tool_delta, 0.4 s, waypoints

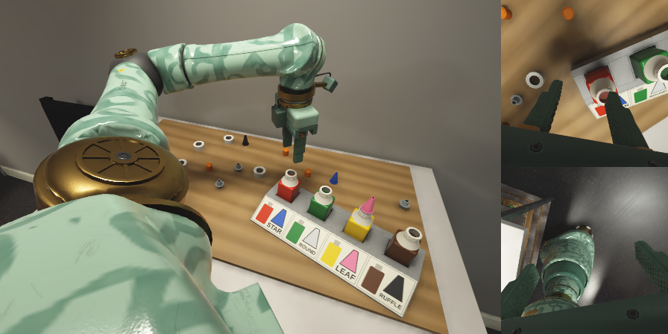R 403 229 -238, -1 100 1, 24 1 -97, 110. L 96 335 433, 7 100 2, 27 0 -96, 50. Base. Head 63 42. Camera 496, 0 67 74, 100 0 0

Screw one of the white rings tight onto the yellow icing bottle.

R500500500 L459428550504494447500
